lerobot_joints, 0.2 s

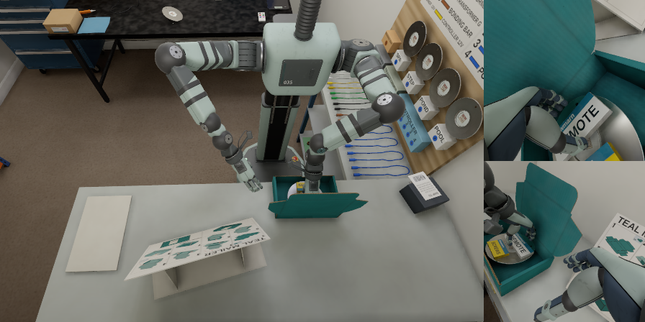R joints 133 50 21 120 7 -1 -42, 464 -171 1031, -15 39 -91, 94 35 0, 81, tips 13 -8 104, 17 87 105, 3 87 105, -10 87 102. L joints 101 7 53 99 54 32 2, 513 37 924, 1 1 -100, -100 -1 -1, 60, tips 12 -4 104, 18 -76 105, 4 -77 105, -11 -74 103. Torso joints 831. Base. Camera 886 -222 1874, -50 0 -86, 0 100 0
{"right_j1.pos": 133.3, "right_j2.pos": 50.4, "right_j3.pos": 21.2, "right_j4.pos": 119.9, "right_j5.pos": 6.6, "right_j6.pos": -1.3, "right_j7.pos": -42.4, "right_grip.pos": 100, "right_thumb_x.pos": 13.1, "right_thumb_y.pos": -8.0, "right_thumb_z.pos": 104.0, "right_index_x.pos": 17.4, "right_index_y.pos": 86.6, "right_index_z.pos": 105.1, "right_middle_x.pos": 3.5, "right_middle_y.pos": 86.9, "right_middle_z.pos": 105.3, "right_ring_x.pos": -10.1, "right_ring_y.pos": 87.3, "right_ring_z.pos": 101.8, "left_j1.pos": 100.9, "left_j2.pos": 6.7, "left_j3.pos": 53.0, "left_j4.pos": 99.0, "left_j5.pos": 54.5, "left_j6.pos": 32.3, "left_j7.pos": 1.6, "left_grip.pos": 74, "left_thumb_x.pos": 12.3, "left_thumb_y.pos": -4.4, "left_thumb_z.pos": 104.2, "left_index_x.pos": 17.8, "left_index_y.pos": -75.6, "left_index_z.pos": 105.2, "left_middle_x.pos": 3.7, "left_middle_y.pos": -77.5, "left_middle_z.pos": 105.2, "left_ring_x.pos": -10.8, "left_ring_y.pos": -74.1, "left_ring_z.pos": 102.6, "t1.pos": 830.9, "forward.pos": 0.0, "left.pos": 0.0, "turn_left.pos": 0.0}

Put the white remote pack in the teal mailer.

{"right_j1.pos": 133.2, "right_j2.pos": 50.4, "right_j3.pos": 21.2, "right_j4.pos": 120.0, "right_j5.pos": 6.6, "right_j6.pos": -1.1, "right_j7.pos": -42.4, "right_grip.pos": 100, "right_thumb_x.pos": 13.0, "right_thumb_y.pos": -8.2, "right_thumb_z.pos": 104.5, "right_index_x.pos": 17.5, "right_index_y.pos": 86.9, "right_index_z.pos": 104.9, "right_middle_x.pos": 3.4, "right_middle_y.pos": 86.7, "right_middle_z.pos": 105.3, "right_ring_x.pos": -10.0, "right_ring_y.pos": 87.3, "right_ring_z.pos": 101.7, "left_j1.pos": 105.9, "left_j2.pos": 10.1, "left_j3.pos": 57.0, "left_j4.pos": 106.4, "left_j5.pos": 59.5, "left_j6.pos": 30.4, "left_j7.pos": 4.8, "left_grip.pos": 60, "left_thumb_x.pos": 13.3, "left_thumb_y.pos": -15.0, "left_thumb_z.pos": 104.2, "left_index_x.pos": 17.8, "left_index_y.pos": -71.1, "left_index_z.pos": 105.7, "left_middle_x.pos": 3.7, "left_middle_y.pos": -73.9, "left_middle_z.pos": 105.2, "left_ring_x.pos": -10.9, "left_ring_y.pos": -74.0, "left_ring_z.pos": 102.6, "t1.pos": 831.5, "forward.pos": 0.0, "left.pos": 0.1, "turn_left.pos": 0.0}
